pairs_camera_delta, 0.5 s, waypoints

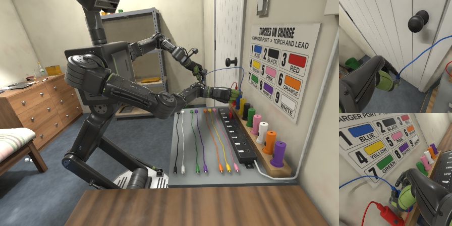R 356 -103 850, 97 3 23, 22 25 -94, 6, tips 20 32 106, 18 61 108, 7 45 63, -10 43 56, -22 42 51. L 206 -213 1079, 40 90 18, -62 41 -67, 4, tips 12 -33 124, 15 -60 126, 7 -45 64, -10 -43 57, -21 -42 52. Base. Camera 1241, -11 -89 -44

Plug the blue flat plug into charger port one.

R: position x=-58 y=+10 z=-34 rotation rx=-3.2 ry=-9.6 rz=+4.4 grip=+6 thumb thumb_x=-2 thumb_y=-4 thumb_z=+1 index index_x=-1 index_y=+5 index_z=-1 middle middle_x=+0 middle_y=-1 middle_z=+10 ring ring_x=+0 ring_y=-2 ring_z=+8 little little_x=+0 little_y=-2 little_z=+7 | L: position x=+0 y=+0 z=+0 grip=-4 thumb thumb_x=+2 thumb_y=-11 thumb_z=-3 index index_x=+2 index_y=+11 index_z=-3 middle middle_x=+0 middle_y=+0 middle_z=+0 ring ring_x=+0 ring_y=+0 ring_z=+0 little little_x=+0 little_y=+0 little_z=+0 | base forward=+0 left=+0 turn_left=+0.0
